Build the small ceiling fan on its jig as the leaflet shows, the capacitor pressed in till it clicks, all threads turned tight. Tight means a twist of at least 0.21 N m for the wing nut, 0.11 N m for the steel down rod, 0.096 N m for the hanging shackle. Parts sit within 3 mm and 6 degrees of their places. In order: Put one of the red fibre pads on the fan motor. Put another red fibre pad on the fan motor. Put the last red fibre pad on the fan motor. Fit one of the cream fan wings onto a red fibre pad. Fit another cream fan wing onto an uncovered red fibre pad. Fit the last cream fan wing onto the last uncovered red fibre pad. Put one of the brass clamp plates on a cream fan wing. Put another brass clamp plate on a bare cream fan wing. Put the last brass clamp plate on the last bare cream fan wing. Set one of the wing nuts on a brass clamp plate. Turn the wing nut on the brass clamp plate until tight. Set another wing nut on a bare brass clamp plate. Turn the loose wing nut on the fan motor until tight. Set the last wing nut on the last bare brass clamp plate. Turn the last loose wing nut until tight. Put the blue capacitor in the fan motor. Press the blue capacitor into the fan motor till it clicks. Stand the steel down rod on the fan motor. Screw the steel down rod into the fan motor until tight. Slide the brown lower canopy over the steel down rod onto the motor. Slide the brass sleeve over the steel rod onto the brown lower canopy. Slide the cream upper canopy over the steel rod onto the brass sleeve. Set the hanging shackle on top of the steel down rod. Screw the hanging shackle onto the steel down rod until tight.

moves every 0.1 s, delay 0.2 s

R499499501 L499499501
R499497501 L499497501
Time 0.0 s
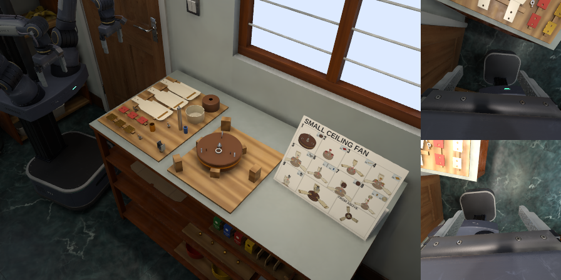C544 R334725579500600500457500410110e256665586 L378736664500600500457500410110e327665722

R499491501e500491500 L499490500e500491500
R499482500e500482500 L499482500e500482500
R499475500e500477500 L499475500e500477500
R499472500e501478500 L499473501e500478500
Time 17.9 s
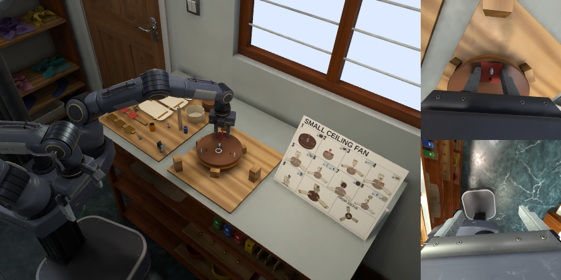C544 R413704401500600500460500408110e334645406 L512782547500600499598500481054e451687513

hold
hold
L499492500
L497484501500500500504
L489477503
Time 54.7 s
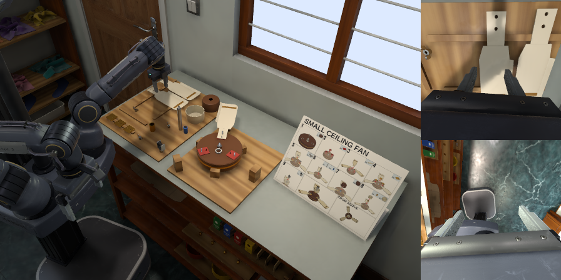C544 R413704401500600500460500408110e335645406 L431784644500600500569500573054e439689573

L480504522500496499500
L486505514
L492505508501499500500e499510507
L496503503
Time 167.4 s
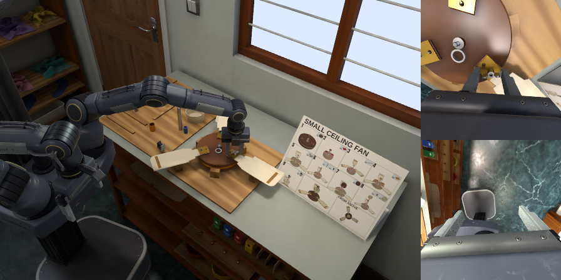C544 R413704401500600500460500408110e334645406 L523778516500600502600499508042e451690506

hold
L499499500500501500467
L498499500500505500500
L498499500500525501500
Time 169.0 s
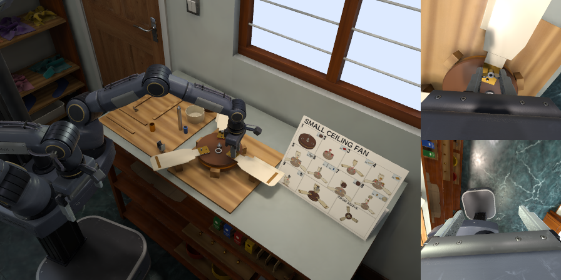C544 R413704401500600500460500408110e334645406 L524778516501600501438501422032e452686519

L497499504501559501510
L497499504501537501500
L498499504501516501500
hold
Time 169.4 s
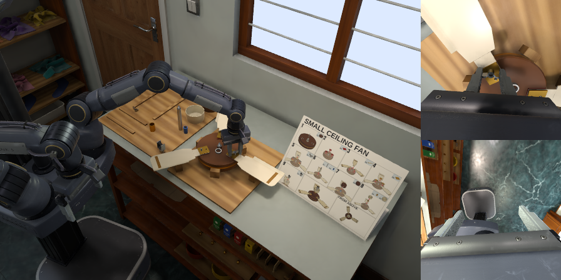C544 R413704401500600500460500408110e334645406 L523778516501600501401501488042e452686524

hold
hold
hold
hold
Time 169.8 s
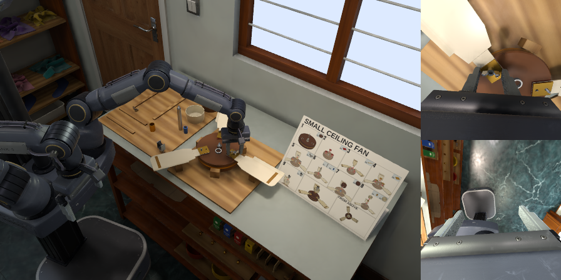C544 R413704401500600500460500408110e334645406 L523778517501600501401501490042e452686525

hold
L499499500500476499500
L499499500500451499500
L498499500500439499500e499501484
L499499500500437499500
L499499500500438499500
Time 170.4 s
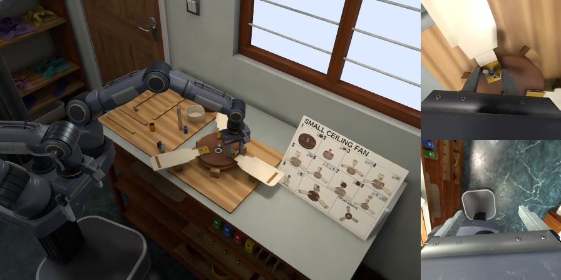C544 R413704401500600500460500408110e334645406 L523778517501600502421501438042e452686521

L499499500499439499500
L499499500499439498500
L499499500500438499500
L499499500500438499500
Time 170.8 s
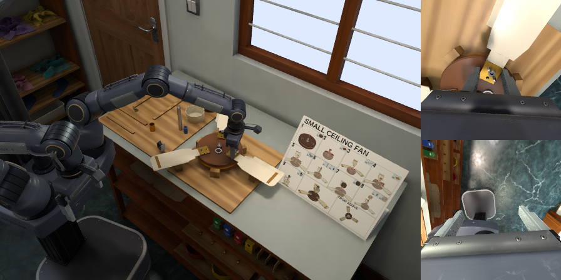C544 R413704401500600500460500408110e334645406 L524778516500600501488501401042e452687516

L499499500500437499500
L499499500500438499500e499506485
L499499500500438499500
L498500500500438498500
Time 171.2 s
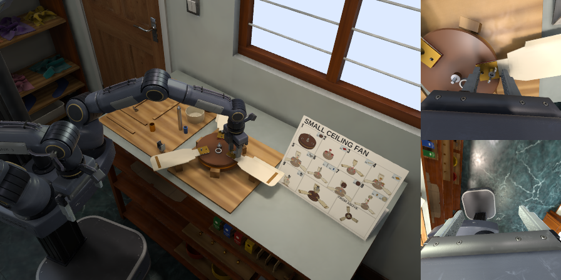C544 R413704401500600500460500408110e334645406 L524778516500600502578501437042e451688510

L499499501500443498460
L499499501499462499460
L499499500499485500460
L499499501500498500500
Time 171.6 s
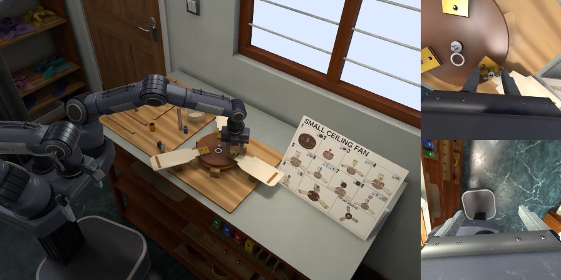C544 R413704401500600500460500408110e334645406 L523778516500600501600499508042e451690506

L499499500500500500460
hold
L499499500500504500500
L499499500500525500500
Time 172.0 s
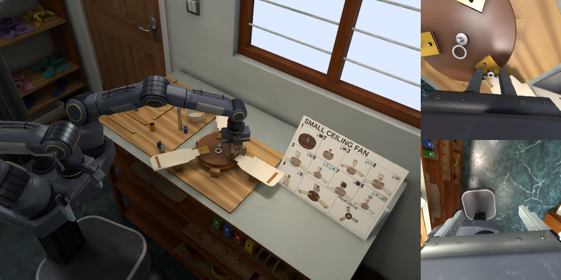C544 R413704401500600500460500408110e334645406 L524778516500600501599500510032e451690506

L499499500500548500500
L498499500501559501500
L498499500501562501500
L497499500500562502500e502499509
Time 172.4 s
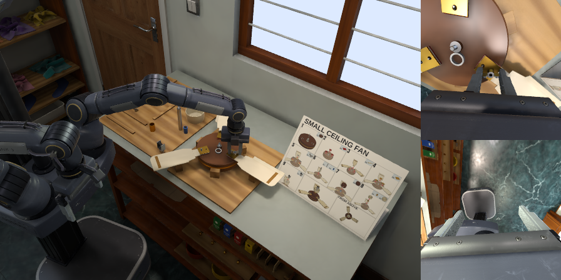C544 R413704401500600500460500408110e334645406 L524778516501600501594499466032e451688510

L497499501501562502500
L497499501501562502500
L496499501501562502500
L496499502502561502500
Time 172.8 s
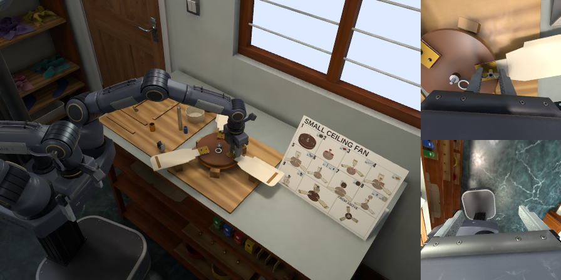C544 R413704401500600500460500408110e334645406 L524778516502600501521500402032e451686514

L496499502502562502500
L497499502502562502500
L497499503501562502500
L497499503501561501500
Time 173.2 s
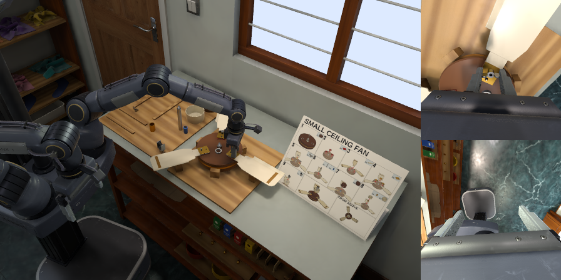C544 R413704401500600500460500408110e334645406 L524778516501600501446501416032e452686520

L497499503501558501510
L498499503501539501500
L498499504501516501500
hold
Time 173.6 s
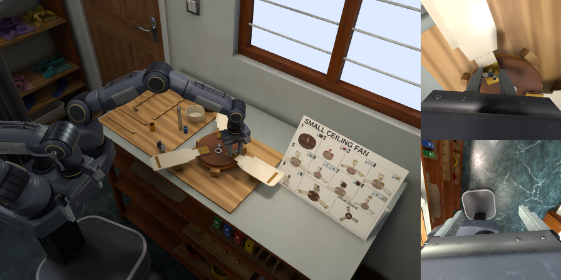C544 R413704401500600500460500408110e334645406 L524778515501600501401501484032e452686524

hold
L499499500500500500500
hold
hold
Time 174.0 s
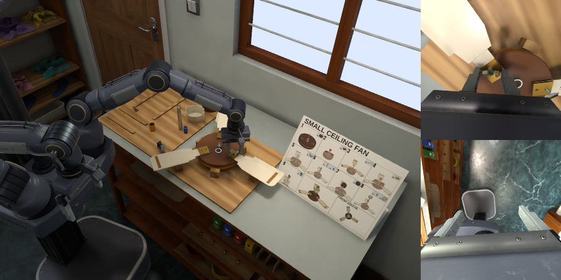C544 R413704401500600500460500408110e334645406 L523778517501600502400501490042e452686525

hold
L499499500500475500500
L499499500500450499500e499501486
L499499500500438499500
L498499500500439499500
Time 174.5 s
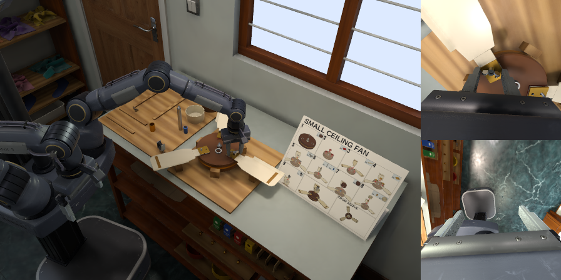C544 R413704401500600500460500408110e334645406 L524778516501600502414501448042e452686522

L499500500500437499500
L499500500500438498500
L499499500500437498500
L498499500499437499500
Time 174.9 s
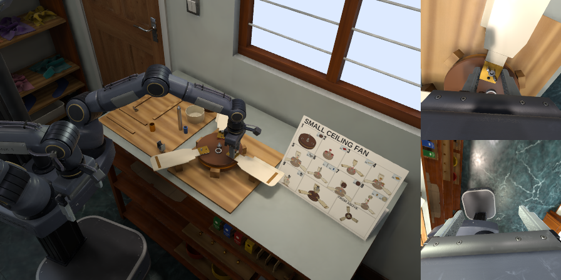C544 R413704401500600500460500408110e334645406 L524778516501600502487502401042e452687517

L499499500499437499500
L499499501500437499500
L499499500500438499500e499506484
L499499500500439498500
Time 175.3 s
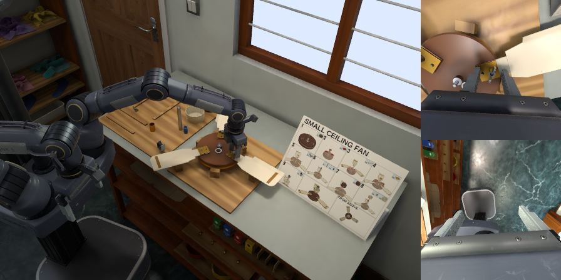C544 R413704401500600500460500408110e334645406 L523778516500600502570501429042e451687512

L499499500500439498500
L499499501500442499460
L499499500500462500460
L499499500500485499460
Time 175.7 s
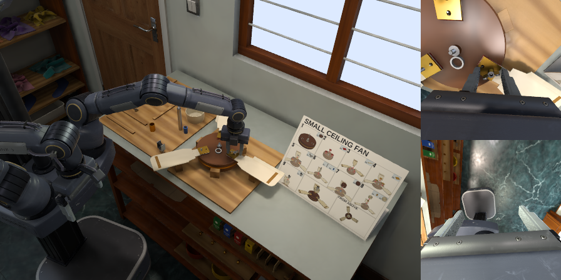C544 R413704401500600500460500408110e334645406 L523778516500600502600500504042e451689507

hold
L499499501500500500465
hold
L499499501500504500500
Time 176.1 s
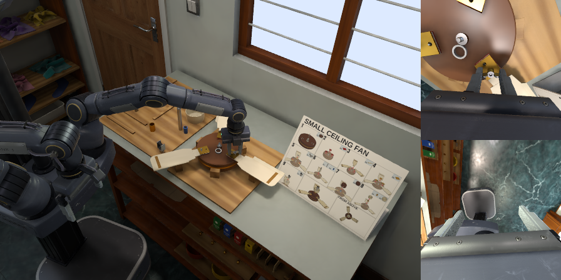C544 R413704401500600500460500408110e334645406 L524778516501600502599499510032e451690506

L499499501500525501500
L499499500500548501500
L498499500500559501500
L498499501500562502500
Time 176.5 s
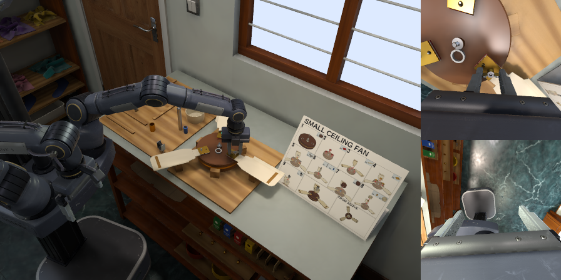C544 R413704401500600500460500408110e334645406 L524778516501600502597499477032e451689508

L498499501501562502500
L497499501501562502500e503501509
L497499501501562502500
L497499501502562502500
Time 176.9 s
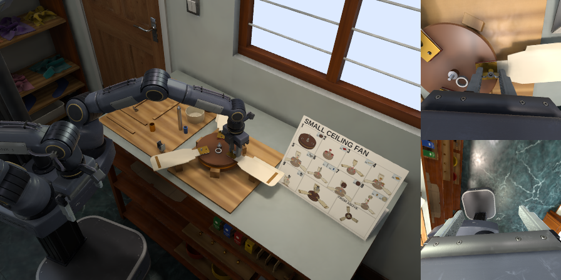C544 R413704401500600500460500408110e334645406 L524778516502600501532500405032e451687513

L497499502502562502500
L497499502502562502500
L497499502501562502500
L497499503501563501500
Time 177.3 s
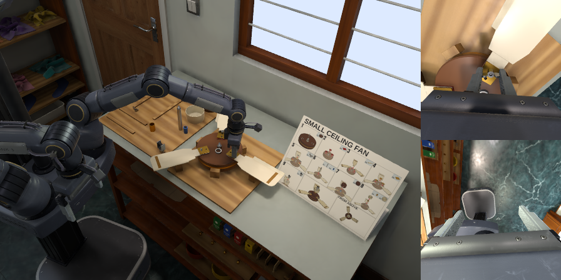C544 R413704401500600500460500408110e334645406 L524778516501600501457501410032e452686518

L497499503501562501500
L497499503501557501510
L498499503501538501500
L498499503501517501500
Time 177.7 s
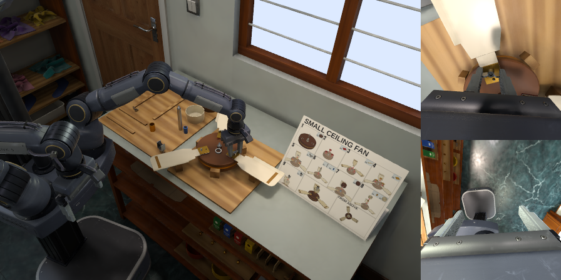C544 R413704401500600500460500408110e334645406 L524778516501600501403501476032e452686524

hold
hold
hold
hold
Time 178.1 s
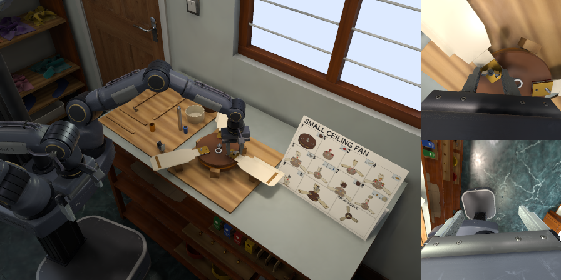C544 R413704401500600500460500408110e334645406 L523778517501600501400501490042e452686525

hold
L499499500500475499500
L499499500500450499500
L499499500500438499500e500502484
L499499500500439499500
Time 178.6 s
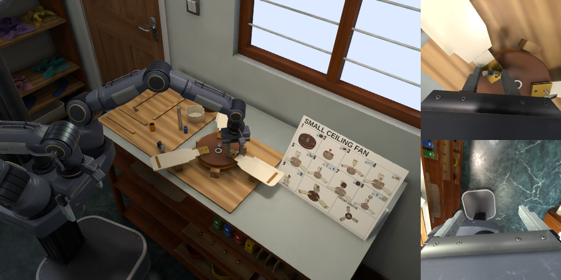C544 R413704401500600500460500408110e334645406 L523778516501600502410501457042e452686523

L499499500499439499500
L499499500499438499500
L499499500500438499500
L499499500500438499500
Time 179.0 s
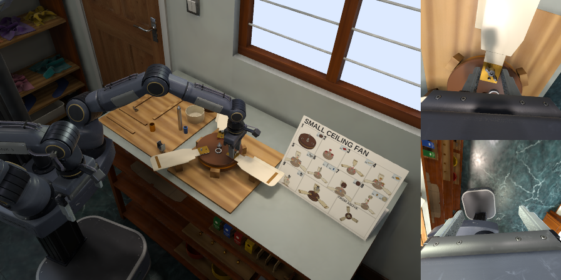C544 R413704401500600500460500408110e334645406 L524778516500600501466501406042e452687517

L498499500500438498500
L498499501500437498500e500504485
L499499500500439499500
L499499500499438499500
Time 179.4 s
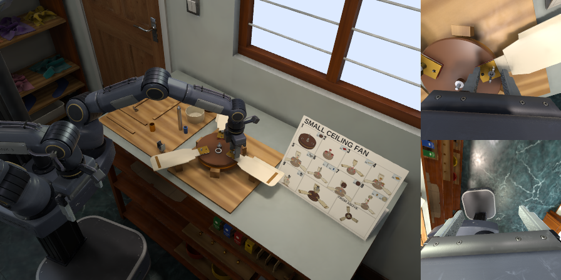C544 R413704401500600500460500408110e334645406 L523778516501600502561501421042e451687512

L499500500499438499500
L499499501500442499460
L499499500500462499460
L499499500500485499460
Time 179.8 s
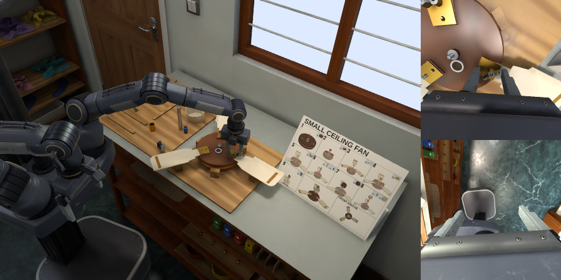C544 R413704401500600500460500408110e334645406 L523778516500600501599500487042e451689507

L499499501500498500462
hold
hold
L499499501500504500500
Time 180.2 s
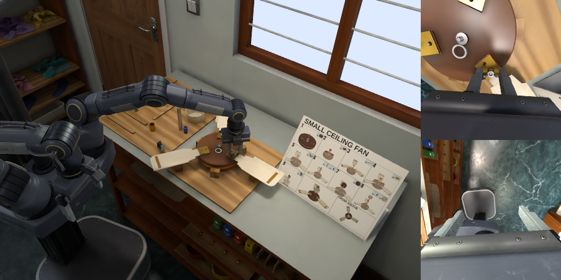C544 R413704401500600500460500408110e334645406 L524778516501600501600499510032e451689506

L499499501500525500500
L499499501500547501500
L498499501501560501500e503499508
L498499501501562502500
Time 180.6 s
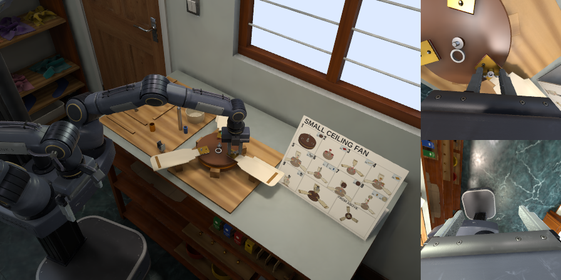C544 R413704401500600500460500408110e334645406 L524778516501600501597499476032e451688509

L498499501501563502500
L498499501501562502500
L497499501501562502500
L497499502501562502500
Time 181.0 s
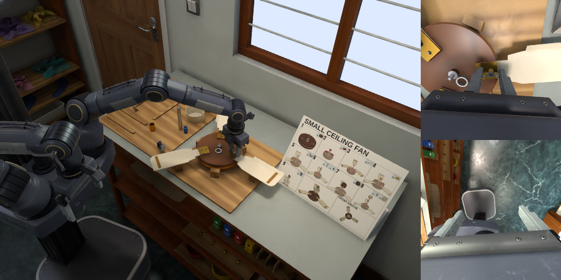C544 R413704401500600500460500408110e334645406 L524778516502600501532500405032e451687513

L497499502501562502500
L497499502502563502500
L497499502502561501500
L497499502501561501500e502501508
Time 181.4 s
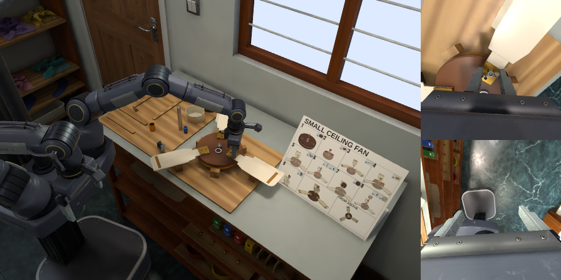C544 R413704401500600500460500408110e334645406 L524778516501600501456501410032e452686519

L498499503501562501500
L498499503501558501510
L498499503501538501500
L498499503501516501500
